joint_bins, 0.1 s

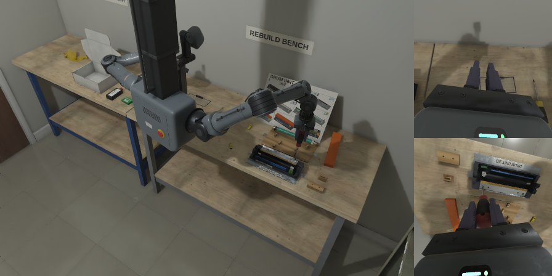R joints -7 135 -7 99 -65 41 78, 392 -550 215, 0 0 -100, -51 86 0, 31. L joints 35 90 -20 136 -64 -24 -50, 484 380 192, 77 0 -64, 0 -100 0, 18. Torso joints 347. Base. Camera -792 -1054 1316, 53 52 -67, 69 -73 -2

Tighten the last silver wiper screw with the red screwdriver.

128 128 128 128 128 128 84 59 128 128 128 128 128 128 128 50 128 128 128 128
